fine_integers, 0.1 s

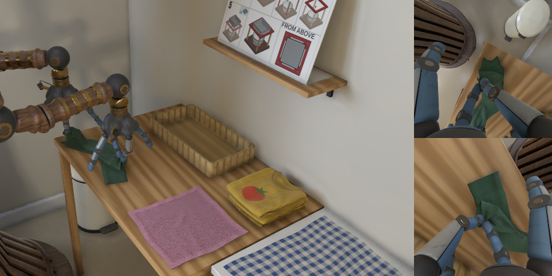R 512 -109 53, 0 0 -100, -20 98 0, 0, tips 0 -10 180, 125 0 173, 1 8 178, -125 0 172. L 378 123 88, 0 0 -100, 22 98 0, 0, tips 0 4 181, 117 0 177, 0 -14 182, -126 0 172. Base. Camera 44 -1465 998, 45 73 -52, 87 -50 5
51195,-10924,5327,-3147,31214,-24,0,0,-1000,18018,12541,-20,17272,56,845,17833,-12503,2,17247,37801,12322,8813,3451,31203,26,0,0,425,18109,11685,2,17666,4,-1430,18176,-12602,4,17249,0,0,0

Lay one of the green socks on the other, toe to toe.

51155,-11002,5514,-3119,31231,-33,0,0,2482,15369,12041,-20,17472,49,-3352,14160,-11703,2,17647,37957,12212,9155,3751,31173,-32,0,0,-3351,15485,11557,3,17730,21,3593,13880,-12202,4,17449,1,-2,0
